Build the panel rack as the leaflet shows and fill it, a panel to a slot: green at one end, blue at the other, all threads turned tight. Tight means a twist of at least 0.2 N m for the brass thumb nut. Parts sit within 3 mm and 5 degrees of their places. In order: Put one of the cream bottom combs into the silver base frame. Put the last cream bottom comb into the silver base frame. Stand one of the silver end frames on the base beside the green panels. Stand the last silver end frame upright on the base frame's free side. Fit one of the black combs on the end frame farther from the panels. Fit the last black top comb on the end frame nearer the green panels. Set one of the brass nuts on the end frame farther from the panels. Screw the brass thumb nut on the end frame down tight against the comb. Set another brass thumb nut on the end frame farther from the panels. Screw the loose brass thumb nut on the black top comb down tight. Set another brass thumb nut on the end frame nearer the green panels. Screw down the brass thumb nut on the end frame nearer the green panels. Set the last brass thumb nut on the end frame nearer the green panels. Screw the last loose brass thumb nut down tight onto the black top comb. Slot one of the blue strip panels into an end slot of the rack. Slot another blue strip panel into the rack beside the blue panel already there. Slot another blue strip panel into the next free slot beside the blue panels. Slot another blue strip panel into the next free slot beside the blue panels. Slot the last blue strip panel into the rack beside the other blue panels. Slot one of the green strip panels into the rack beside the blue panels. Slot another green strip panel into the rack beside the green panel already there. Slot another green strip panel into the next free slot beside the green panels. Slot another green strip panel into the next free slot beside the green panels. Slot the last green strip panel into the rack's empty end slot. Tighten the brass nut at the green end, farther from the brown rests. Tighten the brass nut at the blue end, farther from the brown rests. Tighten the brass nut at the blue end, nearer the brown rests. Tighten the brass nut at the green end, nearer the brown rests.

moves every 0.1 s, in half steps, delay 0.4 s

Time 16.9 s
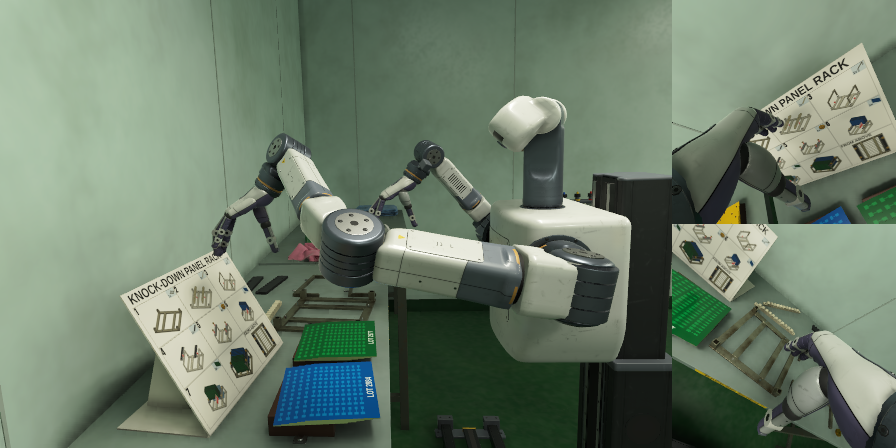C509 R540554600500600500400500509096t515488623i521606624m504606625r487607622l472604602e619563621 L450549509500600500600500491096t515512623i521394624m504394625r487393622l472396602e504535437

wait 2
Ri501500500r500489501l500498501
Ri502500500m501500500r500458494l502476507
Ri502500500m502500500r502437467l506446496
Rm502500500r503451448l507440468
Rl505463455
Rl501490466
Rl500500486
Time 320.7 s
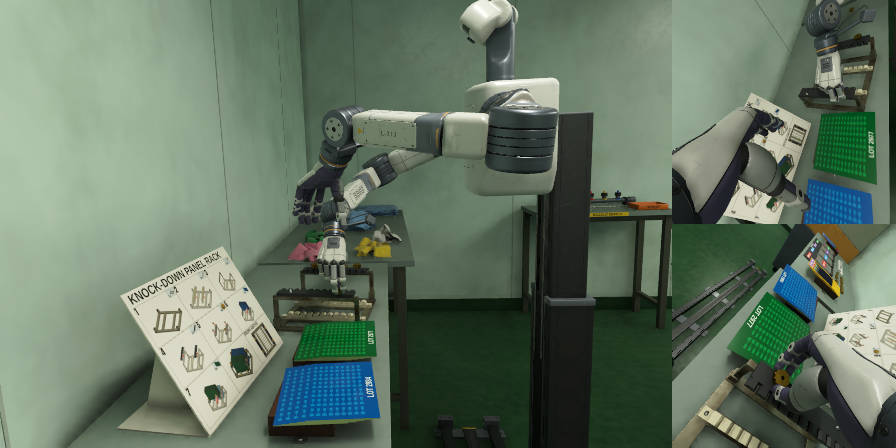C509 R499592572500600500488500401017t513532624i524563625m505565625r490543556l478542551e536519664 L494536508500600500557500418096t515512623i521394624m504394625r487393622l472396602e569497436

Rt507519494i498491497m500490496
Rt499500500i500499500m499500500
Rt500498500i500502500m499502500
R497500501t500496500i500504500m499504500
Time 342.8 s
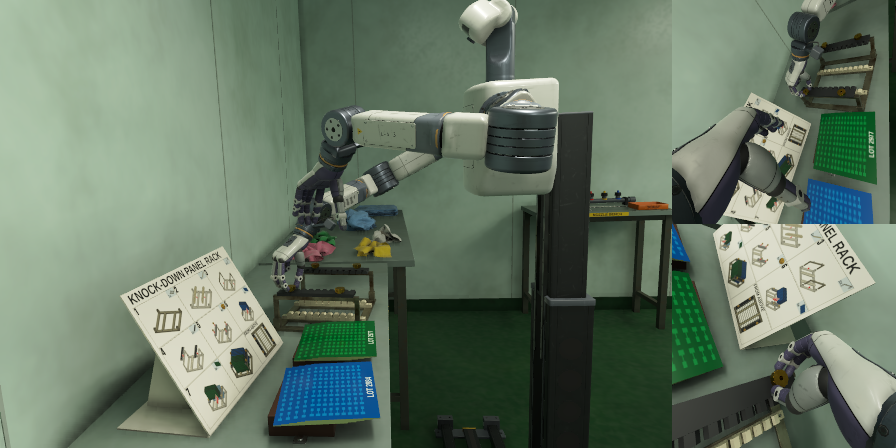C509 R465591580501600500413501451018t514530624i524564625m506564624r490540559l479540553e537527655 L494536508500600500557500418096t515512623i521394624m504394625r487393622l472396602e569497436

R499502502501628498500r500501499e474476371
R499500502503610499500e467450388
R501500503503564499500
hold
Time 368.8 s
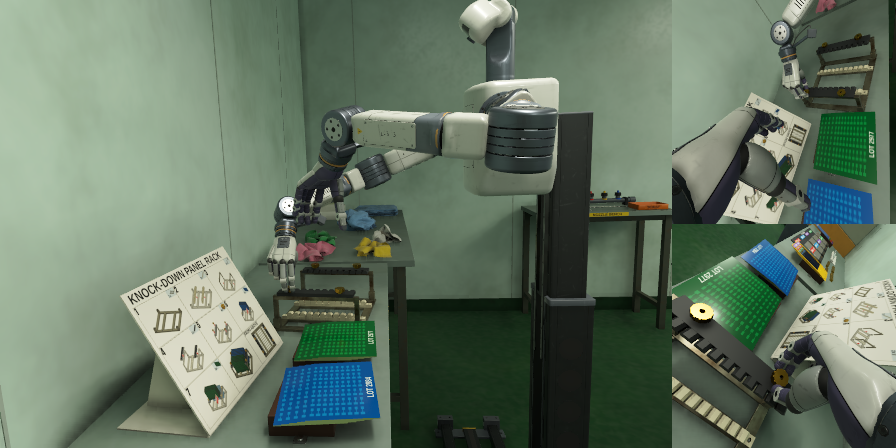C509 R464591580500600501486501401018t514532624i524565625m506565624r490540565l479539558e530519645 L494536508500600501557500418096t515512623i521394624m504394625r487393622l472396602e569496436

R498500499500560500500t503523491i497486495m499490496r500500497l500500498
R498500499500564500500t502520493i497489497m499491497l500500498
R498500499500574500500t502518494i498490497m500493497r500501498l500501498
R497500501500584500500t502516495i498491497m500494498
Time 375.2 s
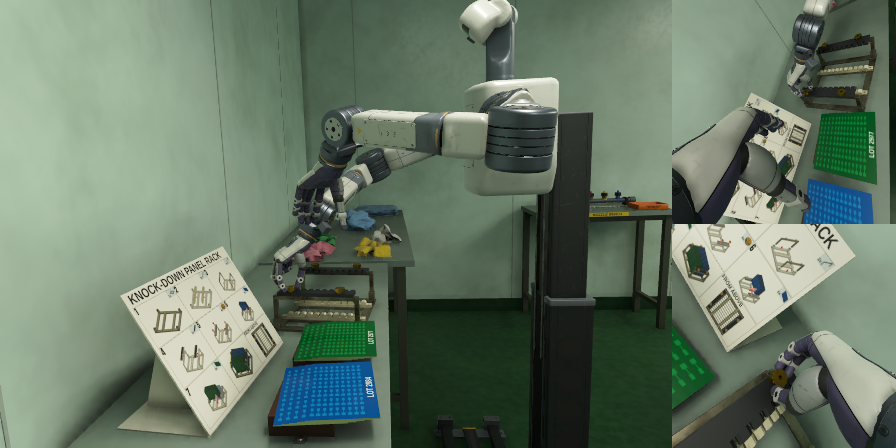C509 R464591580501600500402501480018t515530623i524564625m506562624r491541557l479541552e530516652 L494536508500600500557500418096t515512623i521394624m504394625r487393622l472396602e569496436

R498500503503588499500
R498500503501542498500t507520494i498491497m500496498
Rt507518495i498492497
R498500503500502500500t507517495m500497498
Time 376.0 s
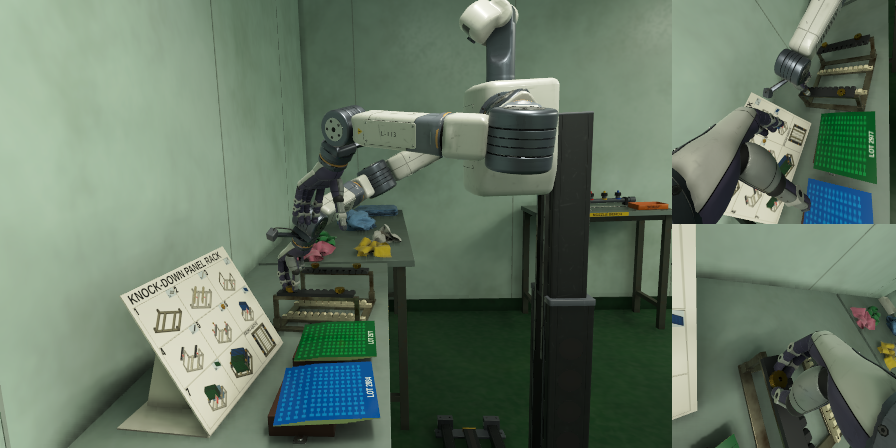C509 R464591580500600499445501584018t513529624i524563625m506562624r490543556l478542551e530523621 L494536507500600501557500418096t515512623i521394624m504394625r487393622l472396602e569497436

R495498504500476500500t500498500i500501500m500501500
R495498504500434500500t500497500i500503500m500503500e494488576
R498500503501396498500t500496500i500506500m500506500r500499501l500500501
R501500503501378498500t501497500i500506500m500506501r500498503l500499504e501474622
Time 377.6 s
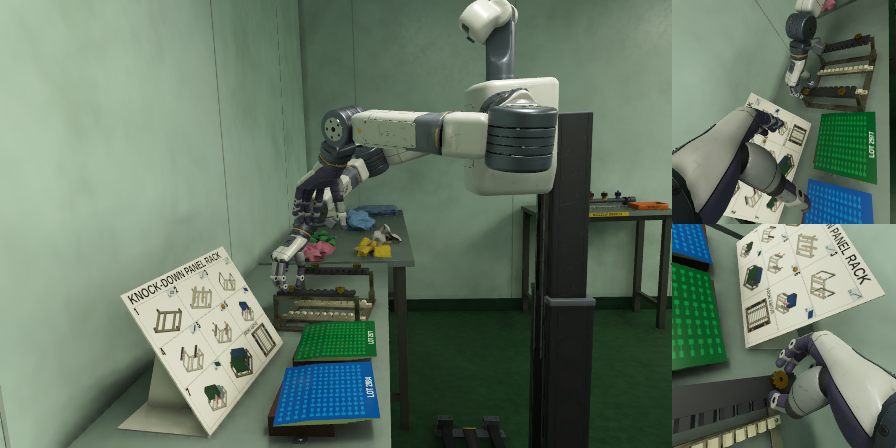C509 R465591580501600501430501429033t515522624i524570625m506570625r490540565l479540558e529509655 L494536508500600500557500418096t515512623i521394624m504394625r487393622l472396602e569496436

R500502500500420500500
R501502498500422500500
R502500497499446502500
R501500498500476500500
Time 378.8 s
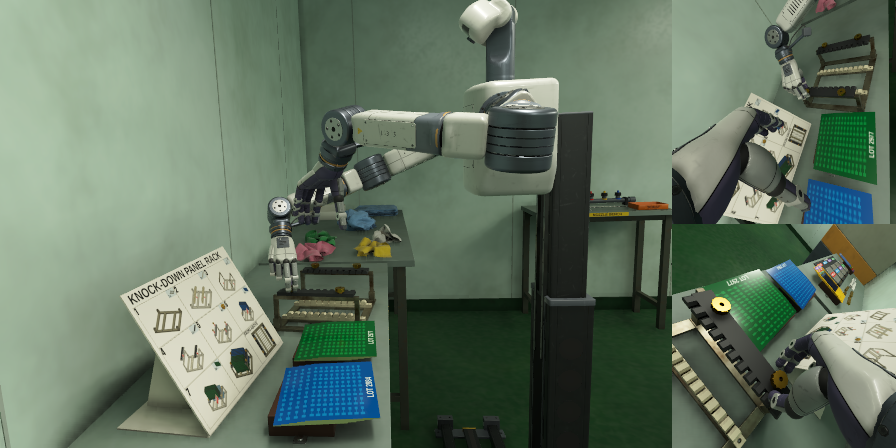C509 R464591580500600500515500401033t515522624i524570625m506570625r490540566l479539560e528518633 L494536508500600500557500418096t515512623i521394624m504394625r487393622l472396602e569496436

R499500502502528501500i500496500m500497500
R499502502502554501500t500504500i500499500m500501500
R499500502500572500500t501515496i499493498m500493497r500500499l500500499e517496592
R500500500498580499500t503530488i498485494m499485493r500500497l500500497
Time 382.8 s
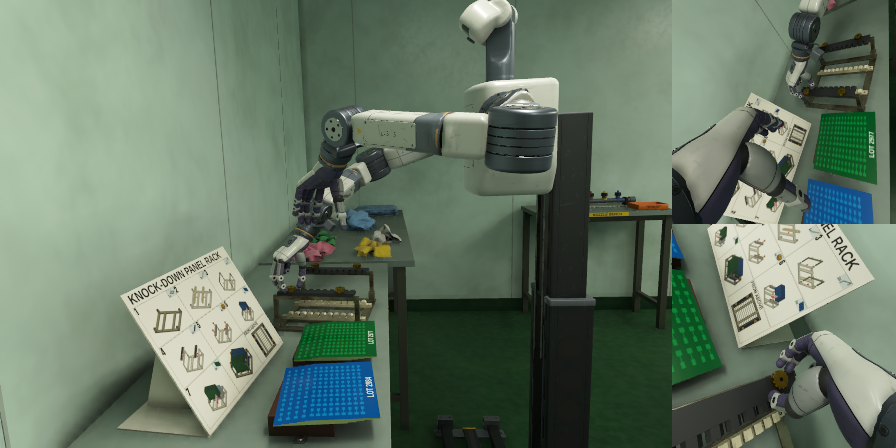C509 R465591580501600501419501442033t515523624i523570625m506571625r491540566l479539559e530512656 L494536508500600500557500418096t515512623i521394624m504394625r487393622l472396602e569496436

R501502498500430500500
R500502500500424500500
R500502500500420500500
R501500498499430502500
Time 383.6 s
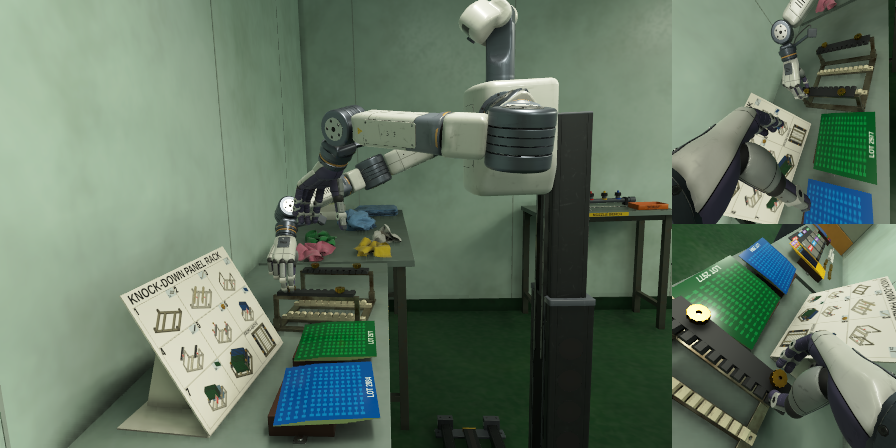C509 R464591580500600501497501400032t515523624i523570625m506571625r491540566l479539559e529519641 L494536508500600500557500418096t515512623i521394624m504394625r487393622l472396602e569496436

hold
hold
Rt500503500i500497500m500497500
R500502500501498498500t500505500i500496500m500496500
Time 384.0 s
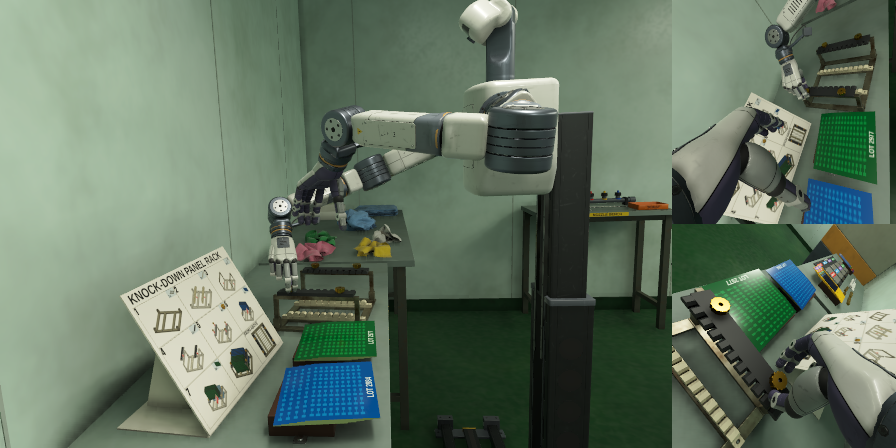C509 R464591580499600500515500401032t515523624i523570625m506571625r491540566l479539559e528519634 L494536508500600500557500418096t515512623i521394624m504394625r487393622l472396602e569496436

Ri500496500m500496500
R500500500500504500500t500504500i500496500m500496500
R499500502502528501500t500504500i500496500m500496500e504500554
R499500502502552501500t501511498i499495499m500496499r499500499
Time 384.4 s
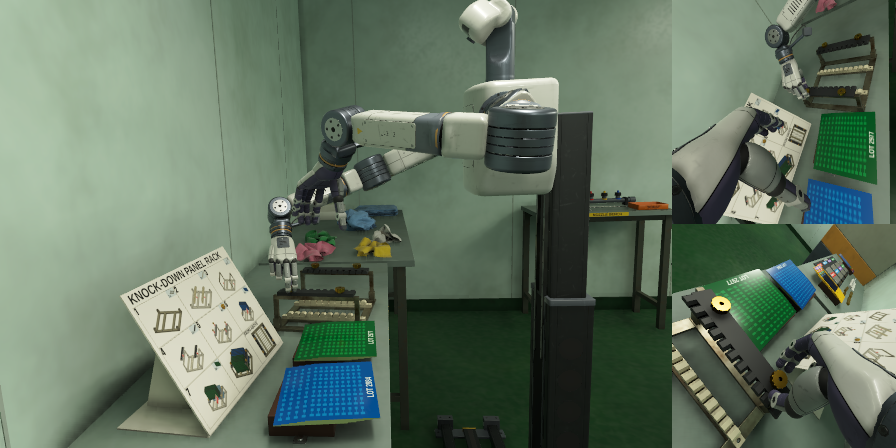C509 R464591580500600500515500401031t515524624i523570625m506570625r491540566l479539559e528519634 L494536508500600500557500418096t515512623i521394624m504394625r487393622l472396602e569496436

R501500503500572500500t503527490i498488496m499489495r500500497l500501498
R500500500497580501500t505539480i497480492m499482491r500500497l501500497
R500498500497578501500t505534483i497481492m499484492r500500497l501500497e507468565
R499498497499570502500t504531486i497480493m500484493r500500497l501501498
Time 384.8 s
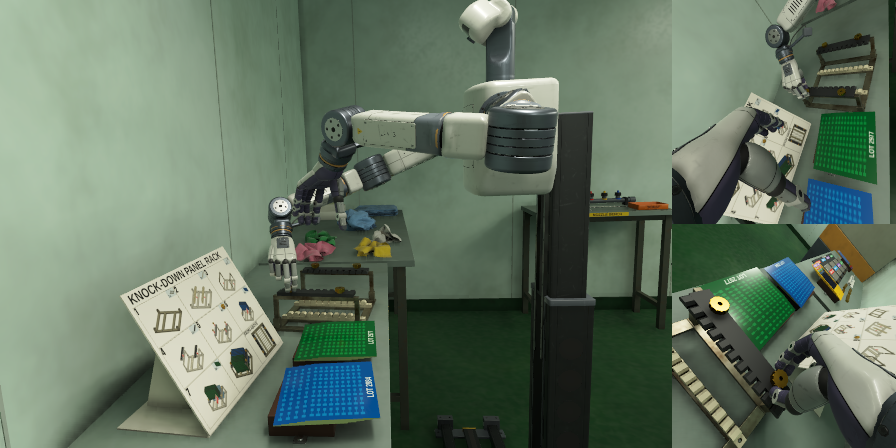C509 R464591580500600501509501400022t515528624i524565625m506565625r491540566l479539559e528519636 L494536508500600501557500418096t515512623i521394624m504394625r487393622l472396602e569496436

R498498499500562500500t503529487i497480493r500500497l500500498e494464520
R498498499498558499500t502523491i498484495m501488495r500500497l500500498
R498500499498556499500t501517494i499489497m500492497r500500497l500500498
R498500499500558500500t501513496i499492498m500494498l500501498
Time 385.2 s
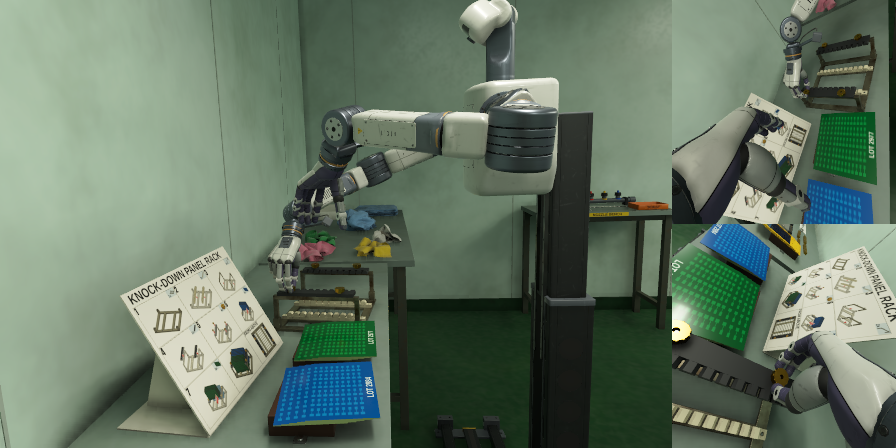C509 R464592580500600501459501409017t515533623i524566625m505564624r490540563l479539557e530516652 L494536508500600500557500418096t515512623i521394624m504394625r487393622l472396602e569496436

R498500499500570500500t502512497r500501498l500501498
R497500501500582500500t502511497m500495498l500501498
R497500501500596500500t502514496m500494498e500536464
R497500501502610501500t503519494i498490497m500492497r499501499l500501499
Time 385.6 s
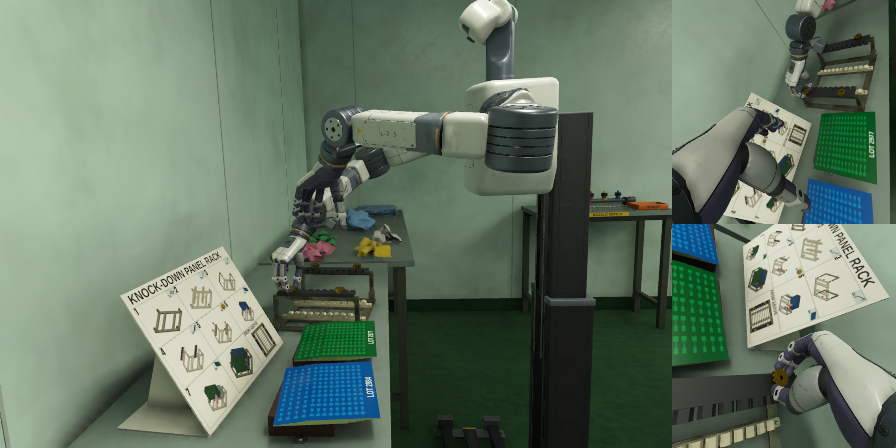C509 R464592580500600500426500432018t515531624i524564625m506564625r490540559l479540554e530510655 L494536508500600501557500418096t515512623i521394624m504394625r487393622l472396602e569496436

R496498499502618501500t504523492i498488496m499490496e493534415
R496500499502620501500t504524491r500501499
R497498501502618501500t504524492r500502499e494520385
R496498502502618501500t504523492i498490497m500492497
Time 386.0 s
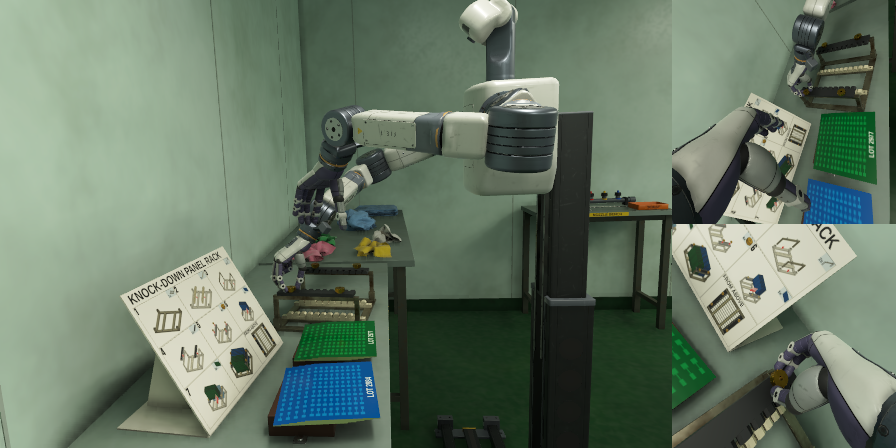C509 R464592580501600500402501480019t514530624i524564625m506563625r491541557l478541552e530516652 L494536508500600500557500418096t515512623i521394624m504394625r487393622l472396602e569496436

R499500502503588499500m500493497
R499500502501544498500t505521493i498492497
Rt505518494i498492497m500494497
Rt505517495i498493498
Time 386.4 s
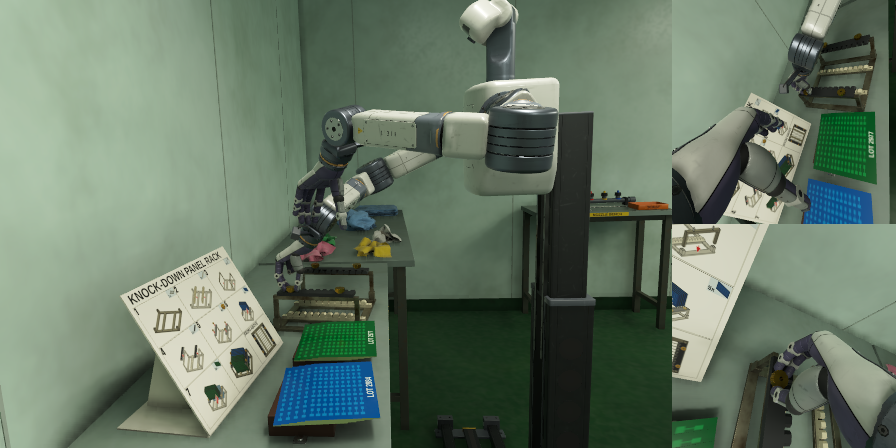C509 R464592580500600499418501557018t514529624i524563625m505562624r490542556l478542551e529522634 L494536508500600500557500418096t515512623i521394624m504394625r487393622l472396602e569496436

Ri498492498
Rt504520494i498491497
R497500501500496500500t502511497i499495498m500496498
R497500501500492500500t500501500i500499500m500499500
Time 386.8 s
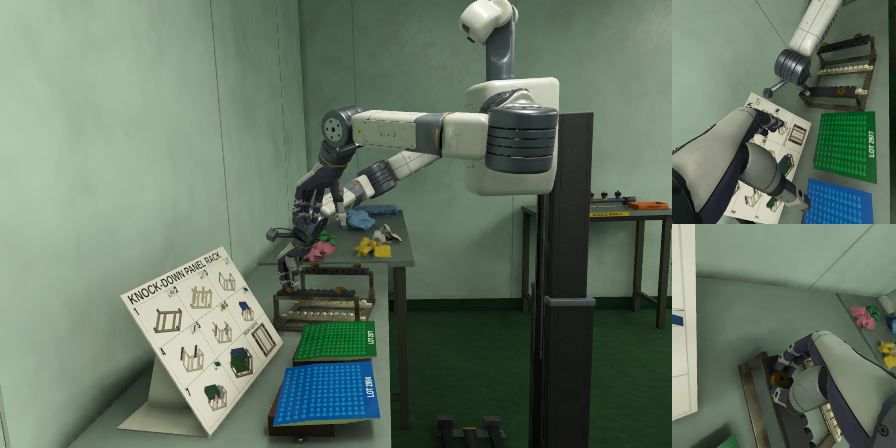C509 R464592580500600500446501584018t514530624i524563625m505563625r490543556l478542551e530523621 L494536507500600501557500418096t515512623i521394624m504394625r487393622l472396602e569496436

R496498502500468500500t500498500i500502500m500502500
R496498502500426500500t500496500i500504500m500504500e494488583
R498500503500390500500t500495500i500506500m500507500r500499502l500499501
R501500503501374498500t500496500r500498504l500499504e501472622
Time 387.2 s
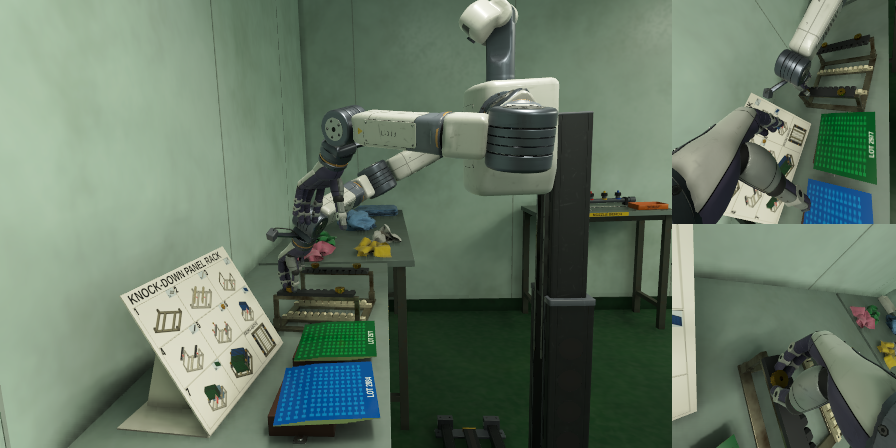C509 R464592580500600499445501584019t515530624i523564625m505563625r490543556l478542551e530523621 L494536508500600500557500418096t515512623i521394624m504394625r487393622l472396602e569496436

R503500502499372497500t500497499m501503500r500499503l500499503
R503498499498372499500t501499500r500499506l501499505e506462594
R504500498498382499500t501500500
R501500498498402499500r500499505l500500503
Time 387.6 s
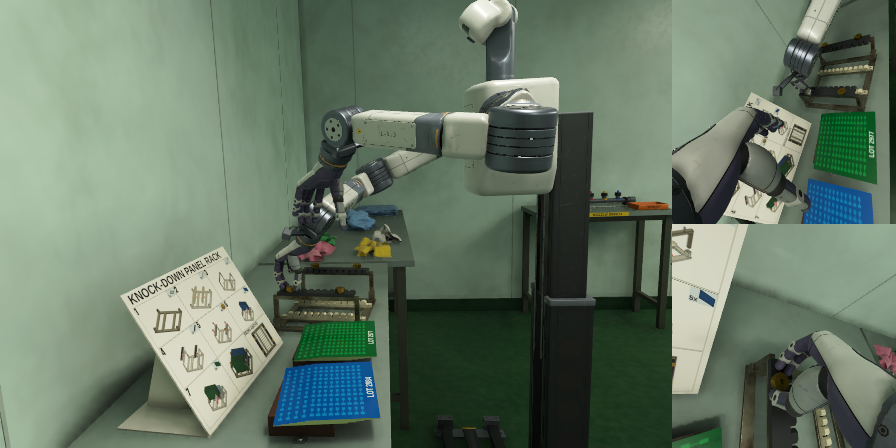C509 R464591580500600500415500553028t515524624i523568625m505567625r490543556l478541551e529521635 L494536508500600501557501418096t515512623i521394624m504394625r487393622l472396602e569496436

R501500498497416501500t500501500r500500502l500500502e492462516
R498498499497430501500r500500502
R497498501497438501500
R497498501497442501500
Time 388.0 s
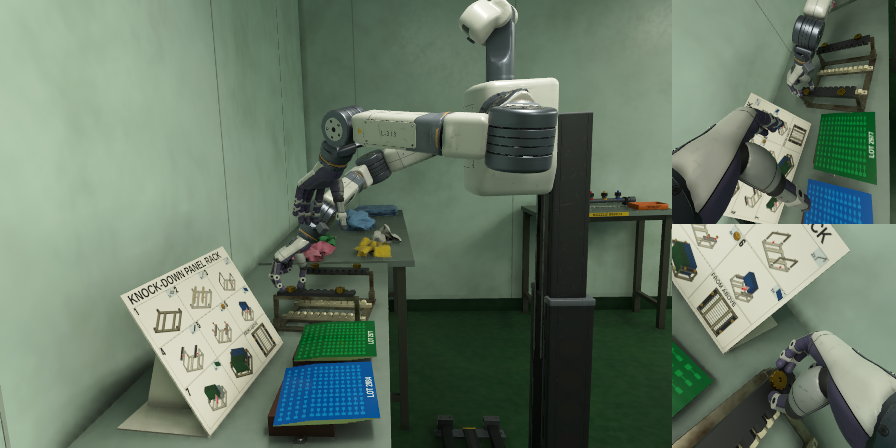C509 R464591580501600501404501471033t515522624i523570625m506570625r490541563l479540557e530515653 L494536508500600500557500418096t515512623i521394624m504394625r487393622l472396602e569497436

R498500499499442502500l501499501
R499500497500436500500e511554476
R501502498500428500500
R502504501500422500500
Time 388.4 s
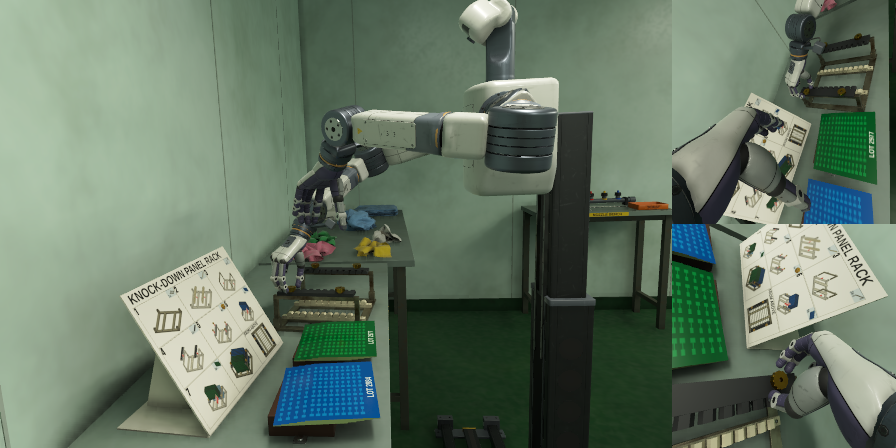C509 R464591580501600501431501427032t515523624i523570625m506570625r490540566l478540559e529509655 L494536508500600500557500418096t515512623i521394624m504394625r487393622l472396602e569496436

R500502500500420500500
R501500498500428500500
R501500498499454502500
hold
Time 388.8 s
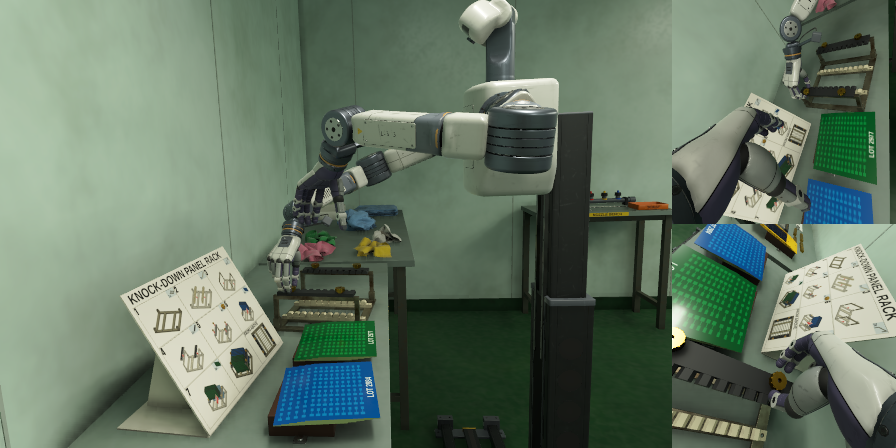C509 R464591580501600501469501405032t515523624i523570625m506570625r490540566l479539560e530518650 L494536508500600500557500418096t515512623i521394624m504394625r487393622l472396602e569497436

hold
hold
hold
hold
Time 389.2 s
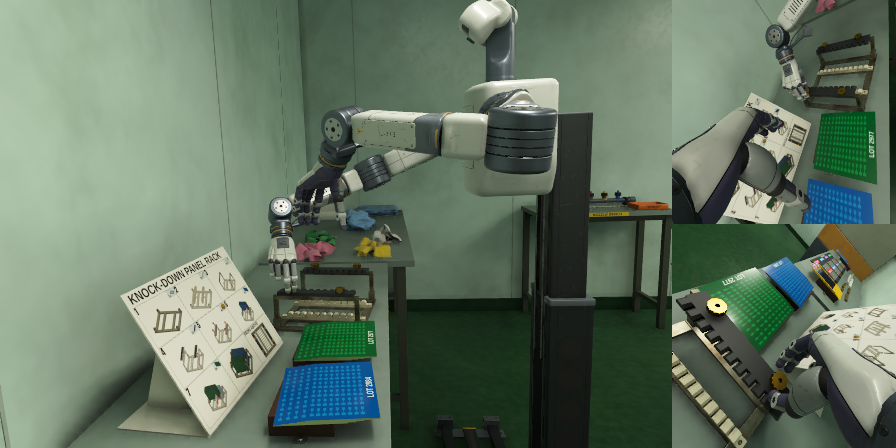C509 R464591579500600500514500401032t515523624i523570625m506570625r490540566l479539560e528519634 L494536508500600500557500418096t515512623i521394624m504394625r487393622l472396602e569497436

R500500500t500505500i500495500m500496500
R501500503501500498500
Ri500495500m500496500
R501500503500504500500t500504500i500496500m500496500
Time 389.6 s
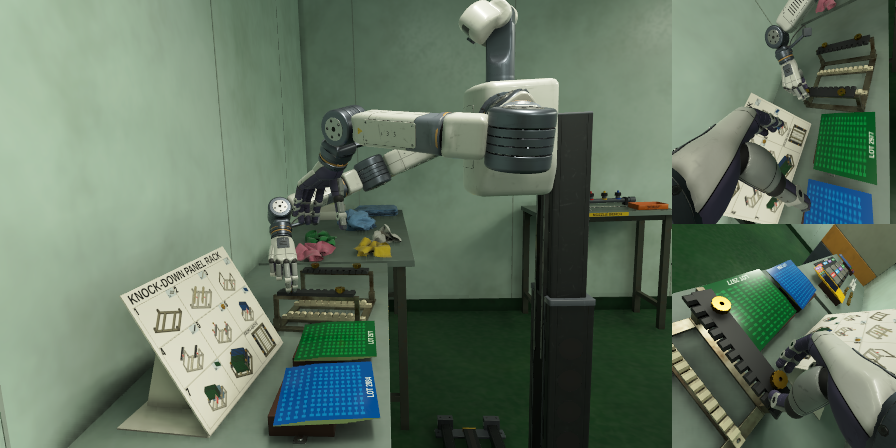C509 R464591580500600500516500401032t515523624i523570625m506570625r490540566l479539560e528519633 L494536508500600500557500418096t515512623i521394624m504394625r487393622l472396602e569497436

R500500500500528500500t500499500i500499500m500501500
R500502500502556501500t501515496i499493498m500494498r500500498l500501499e513500587
R500502500500574500500t503529489i498486495m499488495r500500497l500500497
R500500500499580502500t503526490
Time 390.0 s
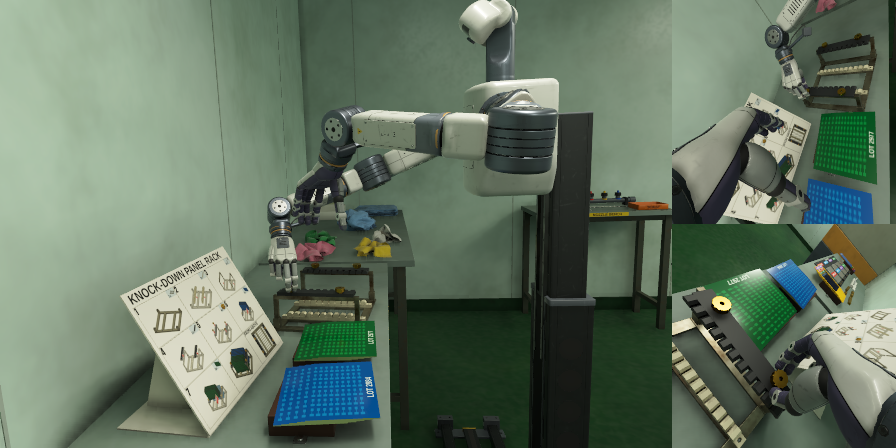C509 R464591580500600500515500401024t515527624i524566625m506566625r490540566l479539560e528519633 L494536508500600500557500418096t515512623i521394624m504394625r487393622l472396602e569497436

R498498499497576501500t504527489i498485494m499488495r500500497l501500497
R499498497498568499500t504525490m500489495r500500497
R498500499498564499500t504524491i497486495r500500497l501501498e500484522
R498500499500560500500t504522492i497487496m500490496r500500497l500500498
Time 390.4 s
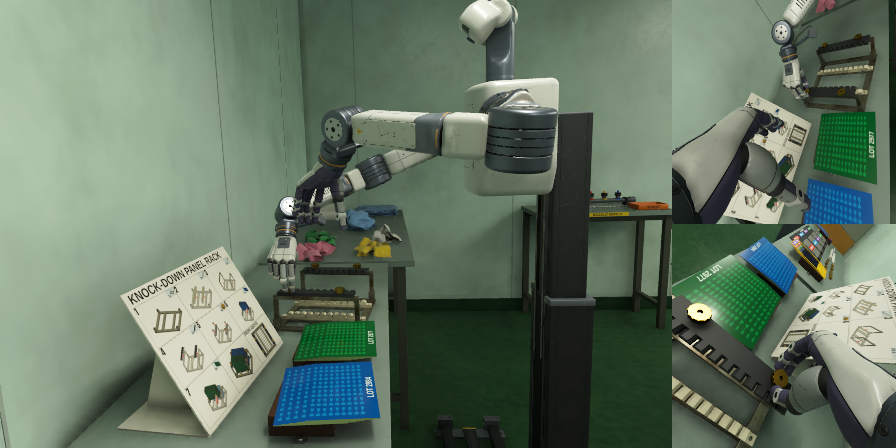C509 R464592580500600501484501401019t514530624i524564625m506564624r490540564l479539558e530519646 L494536508500600501557501418096t515512623i521394624m504394625r487393622l472396602e569496436

R500500500500560500500t505521492i497488496m500491496l500500498
R499498502500560500500t506523492m499490496r500501497l500500498
R497498501500546500500t507524490i498486495m499489495l500501498
Rt507525490m499488495
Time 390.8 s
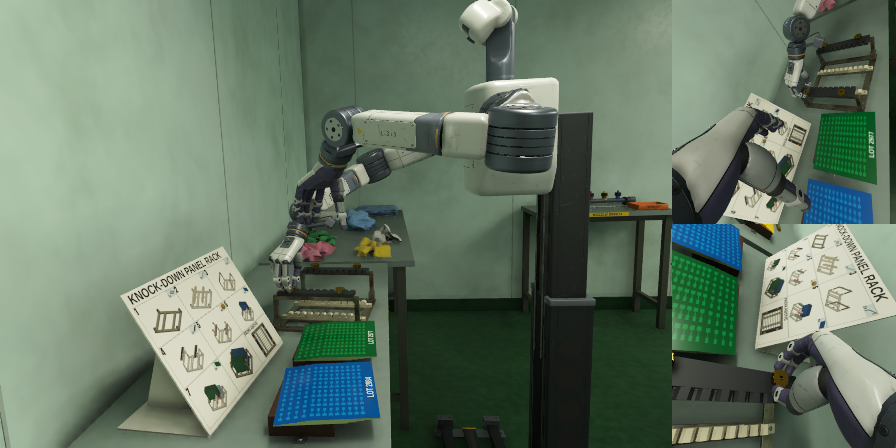C509 R464592580501600501440501420018t514531623i524564625m506564624r490540561l479539555e531514655 L494536508500600501557500418096t515512623i521394624m504394625r487393622l472396602e569496436

Ri497486495r499501499l500501499
Rr499501499l500501499
Rt508524491m500490496
Rt505516495i498490497m500493497
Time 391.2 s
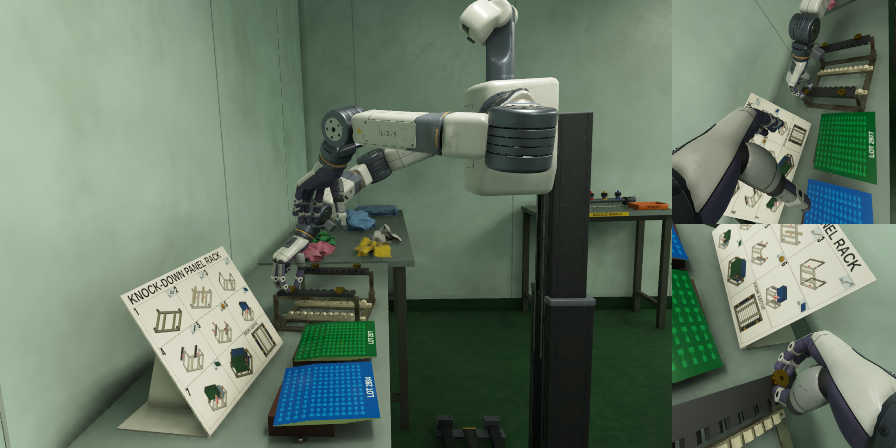C509 R465592580501600500415501447018t512531623i524564625m506564624r490541558l479540552e531515656 L494536508500600500557500418096t515512623i521394624m504394625r487393622l472396602e569496436

Rt501504499i500497499m500499499
Rt499499500i501501500m500502500l500499501
Rt499497500i500503500m500504501
R500500500t500494500i500505500m500506501r500499501
Rt502494500i499505500r500499504l501498502
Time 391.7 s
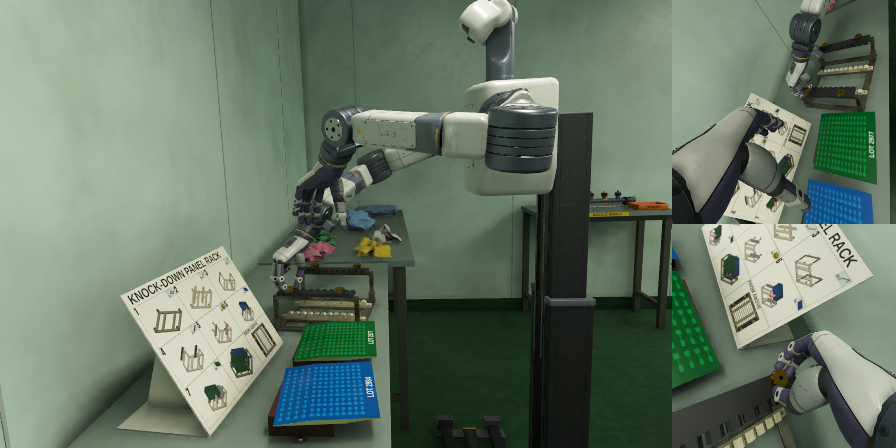C509 R464592580501600500414501450018t513531623i524565625m505563624r490542556l478541551e531515655 L494536508500600500557500418096t515512623i521394624m504394625r487393622l472396602e569496436

Ri499503500m501503500l501499505
Rm501502500r500499507
Rl501500503
Rt501500501m500501501r500500504l500500502
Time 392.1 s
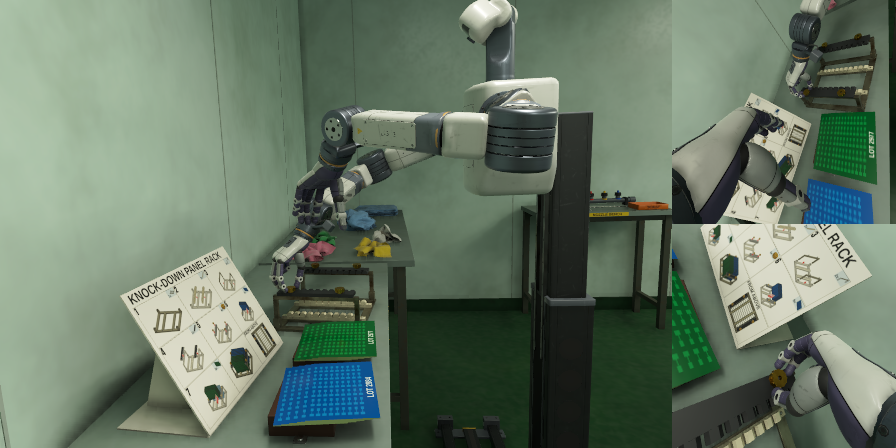C509 R464591580501600500414501450025t512527624i525568625m505567624r490542557l478540552e531515655 L494536508500600500557500418096t515512623i521394624m504394625r487393622l472396602e569496436

R500500500500494500500l500500502
R500500500500470500500
R500498500500448500500r500500501l501500501
R499498502500440500500
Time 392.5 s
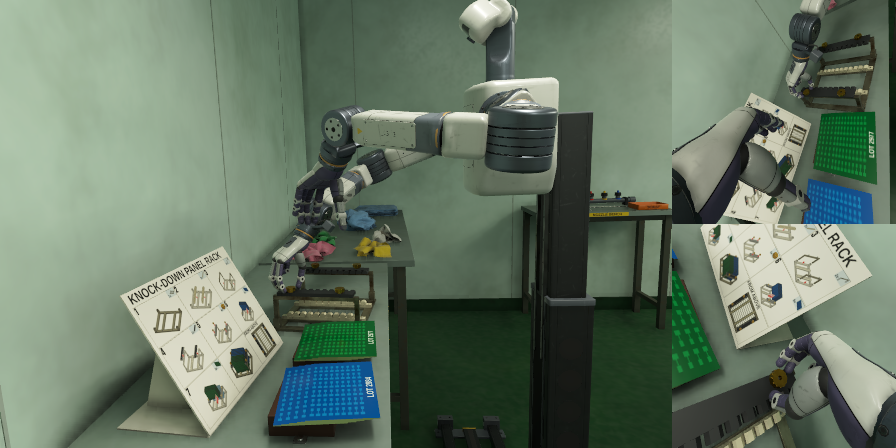C509 R464591580501600500414501450033t514523624i524571625m506571625r490540564l479539557e531515655 L494536508500600500557500418096t515512623i521394624m504394625r487393622l472396602e569496436

R499496502500440500500
R500498500500438500500l500500501
R501500498498434499500
R501502498498424499500
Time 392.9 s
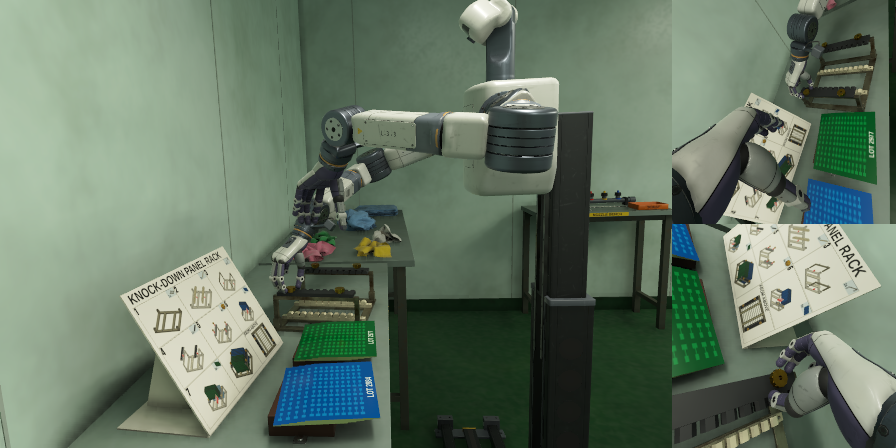C509 R464591580501600501424501435033t515523625i524571625m506571626r490540566l478539559e531513656 L494536508500600500557500418096t515512623i521394624m504394625r487393622l472396602e569496436

R501502498499420502500
R501502498499444502500
R501502498499474502500
hold
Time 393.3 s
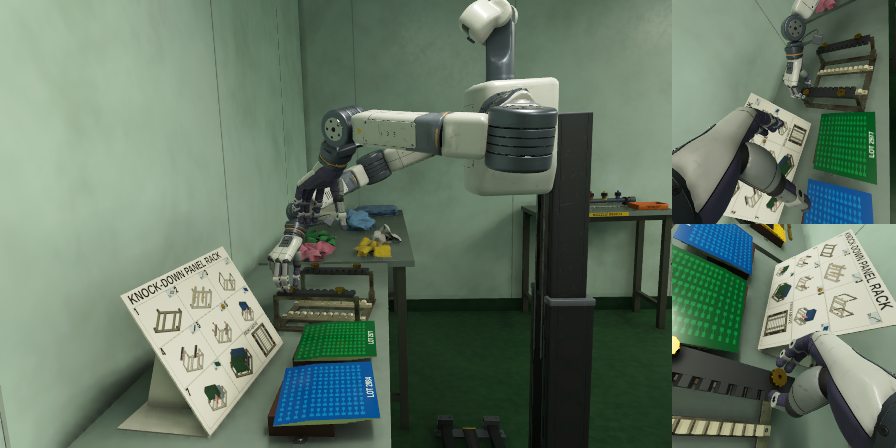C509 R464591580501600501458501409033t515523625i524571625m506571626r490540566l479539560e531516652 L494536508500600500557500418096t515512623i521394624m504394625r487393622l472396602e569496436

hold
hold
hold
R499500497t500505500i500496500m500495500
